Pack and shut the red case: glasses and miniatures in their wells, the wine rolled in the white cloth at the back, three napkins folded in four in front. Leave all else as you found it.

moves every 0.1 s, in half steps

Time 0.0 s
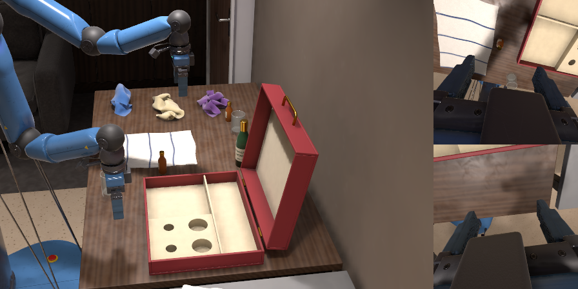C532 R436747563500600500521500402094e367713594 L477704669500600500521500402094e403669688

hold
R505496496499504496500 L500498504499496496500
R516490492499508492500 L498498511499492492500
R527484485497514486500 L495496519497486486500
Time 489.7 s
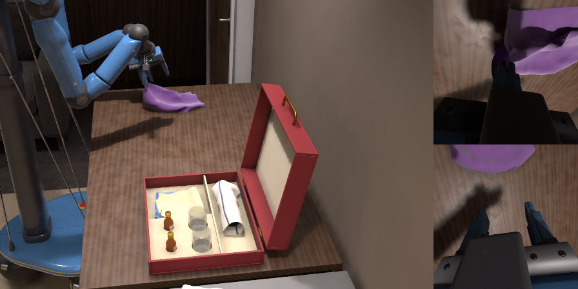C532 R450734758526590535594469511058e379729704 L427762798520598495597481518002e341731799

R508508510495504504500 L451498485500500504500
R505512518495502504500 L449500485498500505500
R503516525494504507500 L449500485498500505500
R502520527493504509496 L449500485498500507500
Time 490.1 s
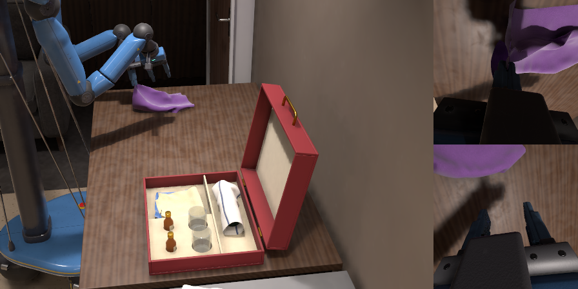C532 R451737761523592531596473509055e382728707 L417762795517598495597484518002e332731800

R501522530493504509500 L449500485498500507500
R502522532495504508500 L452500487498500505500
R500522532494504507500 L454500486498502505500
R498524533492506507496 L454500486500500506500
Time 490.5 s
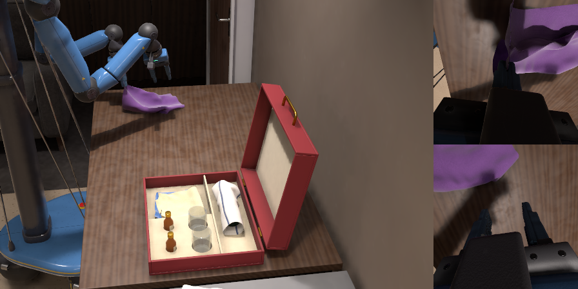C532 R451743769517595525598480507046e386727711 L405762792512599493598489517002e324730800

R492528535492506507500 L458500486500500504500
R491528538491504505500 L461500487499500503500
R491530538491504505500 L461500489500500504500
R492528535492504507497 L463500488
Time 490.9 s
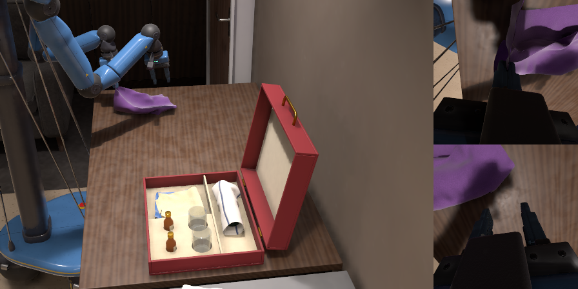C532 R449749777513598518599486504043e387725717 L397762789510599494598492518002e316728802

R494522528493504505500 L473500491499500503500
R496514519497502503500 L483500494
R497508510 L490500495
hold
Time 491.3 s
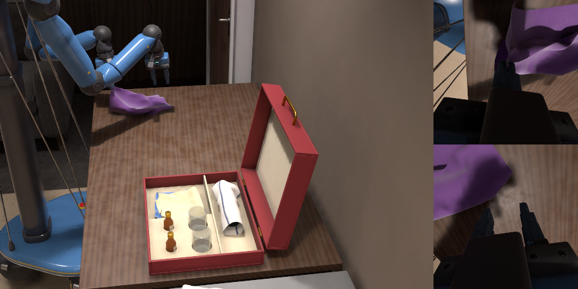C532 R448752781511598515599488504044e389723720 L393762788509599493598492518002e312727804

R499500498500500500500
R499498498
hold
hold
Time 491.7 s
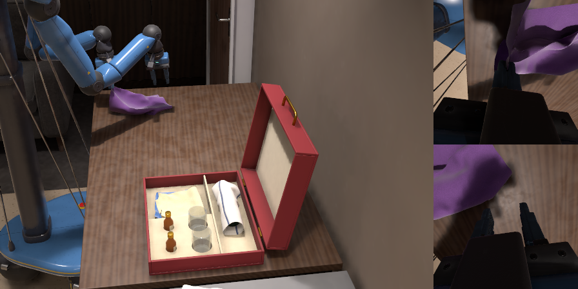C532 R448752781511598515599488504044e389724720 L393762788509599493598492518002e312727804

hold
R500500500
hold
hold
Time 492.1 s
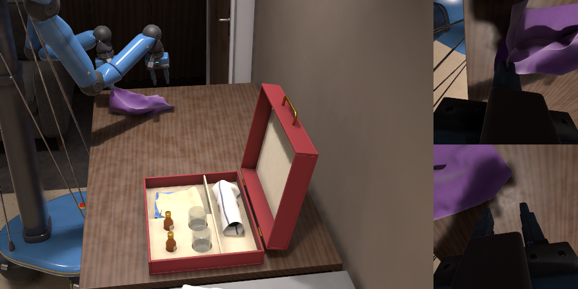C532 R448752781511598515599488504044e389724720 L393762788509599493598492518002e312727804

hold
hold
hold
R500498496500498500500 L503502492503496501500
R503496490499494498500 L506506483504492500500
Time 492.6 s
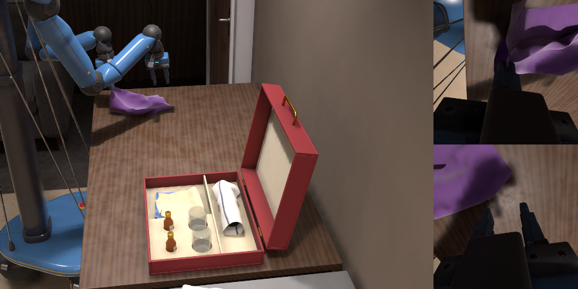C532 R449752780511598515599488505044e389724720 L394762787509599495598492520002e313727804

R504496483499492498500 L509512473508486499500
R503496480497490499500 L511516468510484498500
R502496478497490499500 L512518465510484498500
R502494478499490498500 L510520466507484497500
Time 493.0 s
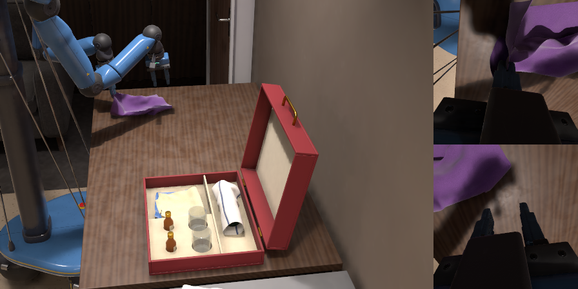C532 R449751776511598515598487512044e388724718 L396766780510599503595489530002e318728808

R500494478502490499500 L507524469507484495500
R498496477500490500500 L507528469506486493500
R497498475499490498500 L506528472506486493500
R498496477501490497500 L506528472504486494500
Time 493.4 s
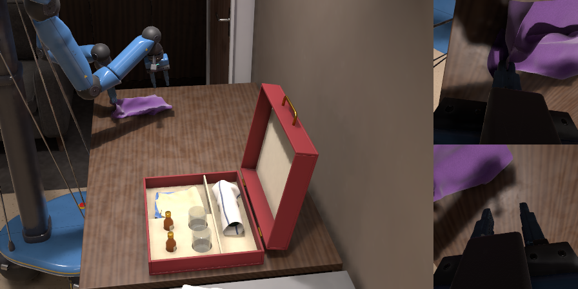C532 R449750771511598516597486520044e387725715 L398772773514599510590483540002e323729810

R496496478499488498500 L504530471503488492500
R494496479499488498500 L502530471503488492500
R490498480500488500500 L499530475504490494500
R488500481500488500500 L497532475505492496500
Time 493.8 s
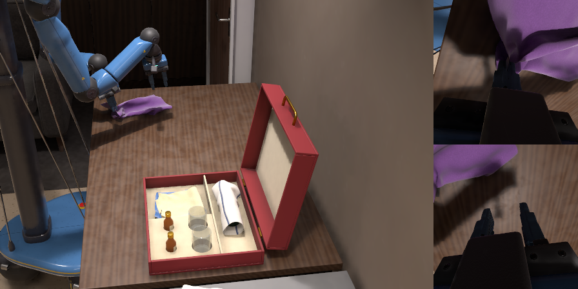C532 R447750766510598517595485529044e385727712 L398779767518597515586477546002e327730811

R488500481499488498500 L496532474505492496500
R488500481501488497500 L494530474502492495500
R492500484501490497500 L495526481500494496500
R494500490499494498500 L498518488501496497500
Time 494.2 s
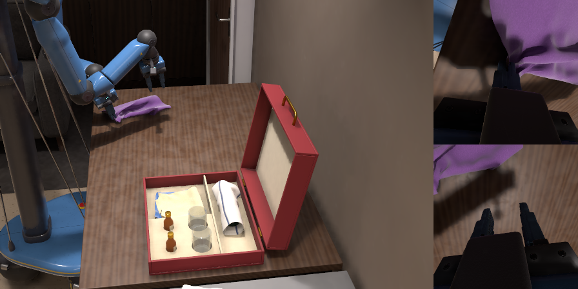C532 R445750762510598518592483536044e382728709 L397786762520596518582473550002e330730810

L500508494
hold
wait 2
L500498500500500500514
hold
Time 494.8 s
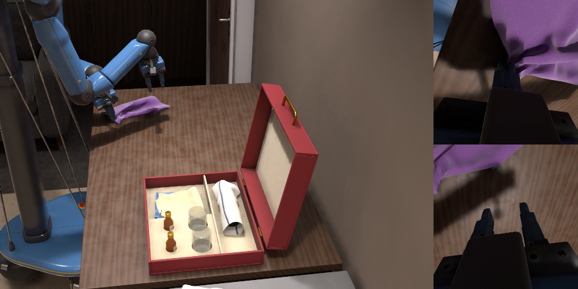C532 R445750762510598518592483537044e382728709 L397786762520596518582473550002e330730810

hold
hold
hold
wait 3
R500500496 L495482498500500500505
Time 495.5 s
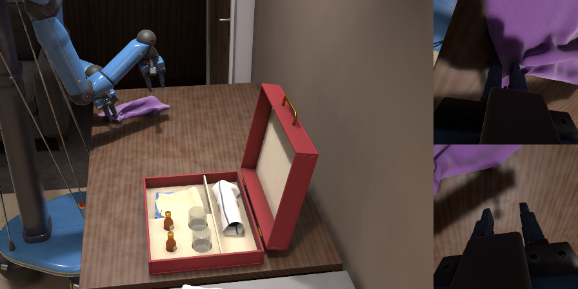C532 R445750762510598518592483537044e382728709 L397786762520596518582473551016e330730810

R501500491 L492464495500500500511
R501498485501502502500 L490452497500504500500
R500498483501504502500 L493448505501508502513
R499500481500504500500 L497454514500518504500
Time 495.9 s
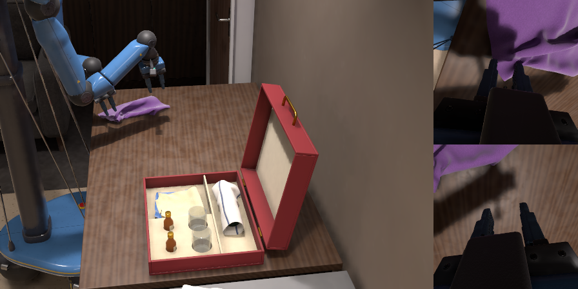C532 R445749759510598518592484535044e381728707 L395776762521596517584474548029e330730810

R498502479500504500500 L502462523500528504500
R498500479501504502500 L505468528500532504500
R496498480501504502500 L503470531500532504505
R496500480500504500500 L505472530498532505500
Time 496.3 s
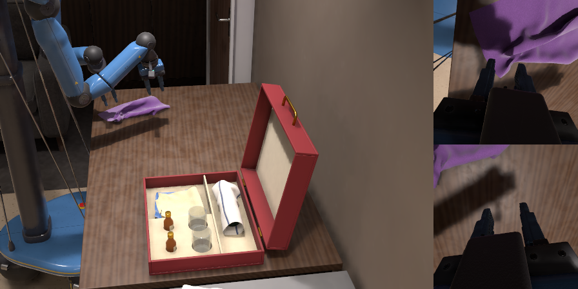C532 R445750755510598519593484532044e379729705 L396769767520597512593477528034e326729812

R496500480500504500500 L505474530500532504500
R493500483 L508480531501532504500
R490502487500502500500 L511486534503532503500
R489504489498504501500 L514490535503532503500
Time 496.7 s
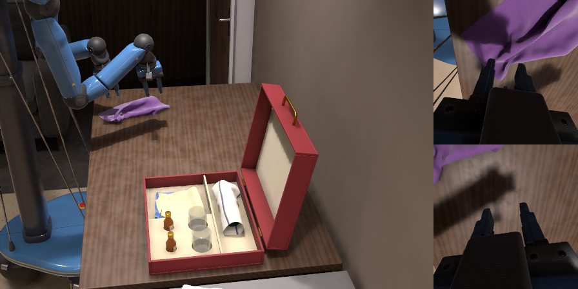C532 R443750751510598518594484530044e377730703 L398764775519598507598480504034e321729811

R487502490 L514494537503532503503
R486502491500502500500 L516496537505532502500
R483504489500502500500 L516494537505532502505
R485504489500504500500 L516494537503534503500
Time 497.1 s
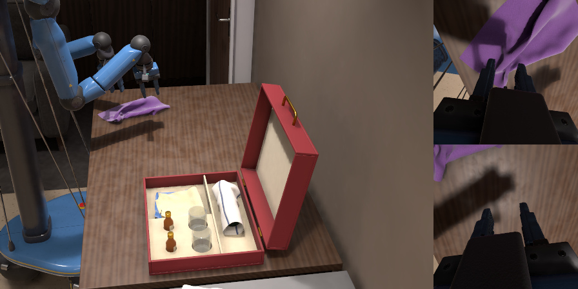C532 R440751749510598518595485528044e374730701 L401763783519598505596483479034e319729808

R486502491 L516494537503534503506
R486502491500502500500 L514494537505532502500
R486504491498502501500 L514494537505532502507
R486504491 L514496537505532502500
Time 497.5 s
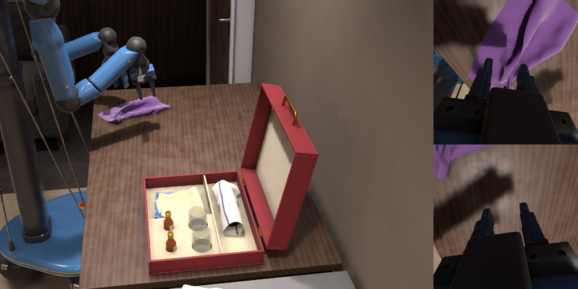C532 R437751747511598517595485526044e371731699 L405762791517598503588486455041e320729803

R484502491501502502500 L516496535505532502500
R484502491501504502500 L516494535505532502500
R484504493 L516496535506532504500
R480506499498504501500 L517498532504532505500
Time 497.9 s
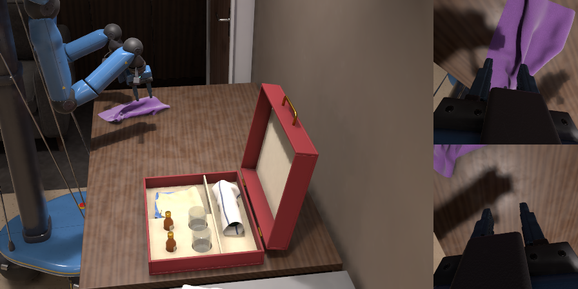C532 R434752745510598517596486524044e367731697 L408761798516599502577489437041e324730800

R475506503498504501500 L518500530503532503500
R475506508498504501500 L519502527505532502500
R474508510498504501500 L518504525505532502500
R472508511498504501500 L518504525505532502500
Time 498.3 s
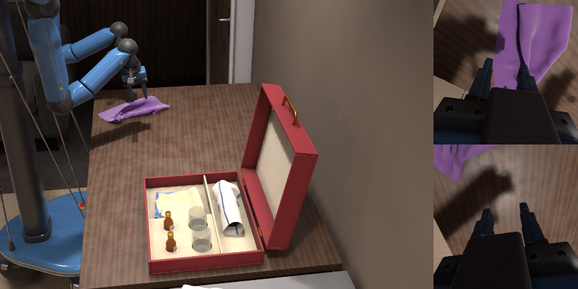C532 R428754746511598515597486521044e364731695 L412762805514599501556493418041e329731799

R472508511501504502500 L520504524505532502500
R472508511501504502500 L520504524503532503500
R472508511498504501500 L520502524503532503500
R472508511498504501500 L518502525505532502500
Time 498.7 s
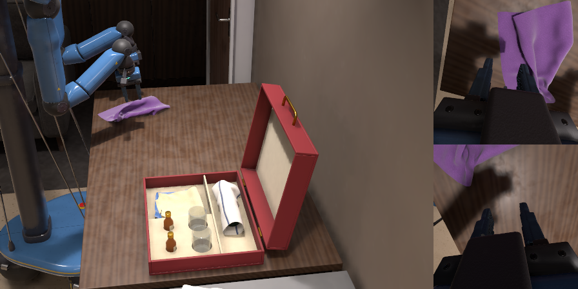C532 R422756749510599514597487518044e361731693 L417762810512599501534496406041e335731799

R473508513499504503500 L518504525505532502500
R472508515499504503500 L520506524503532503500
R470510518499506503500 L521510520504532505500
R466514524500508504500 L521514515502532506500
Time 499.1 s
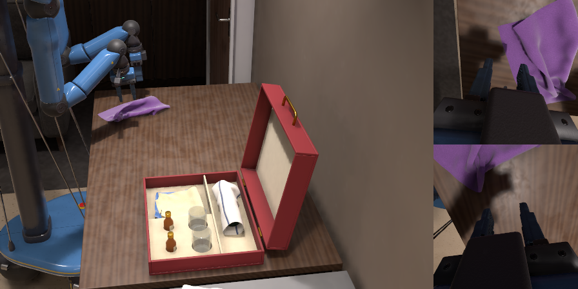C532 R416758752509599512598489515044e360731691 L421764816509600501510500401041e341731800

R465514531500508506500 L520516514500532506500
R465514533500506506500 L520518514500532506500
R467514532500506506500 L518518512500530504500
R473512525500506504500 L514514509501524504500
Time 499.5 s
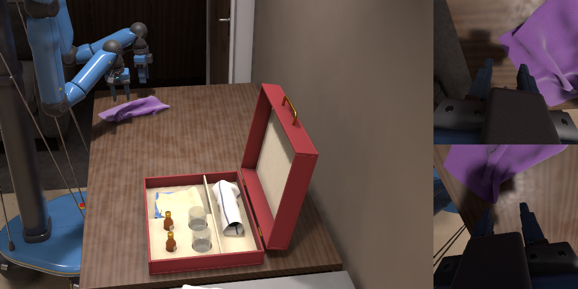C532 R408761759506599512599493509044e361731692 L425768818505600499486500401041e348731801

R479508517501504504500 L511510506501518504500
R488504509501502502500 L506504504
hold
hold
